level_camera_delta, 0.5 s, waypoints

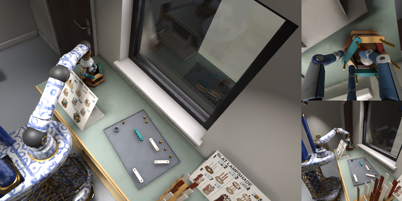R -271 1277 1034, 0 100 0, 26 0 97, 43, tips 0 -30 147, 26 15 146, -26 15 146. Base. Camera 1423, 13 83 54, 99 -15 0

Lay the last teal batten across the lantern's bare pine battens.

R571473427500515499501i500500500m500500500
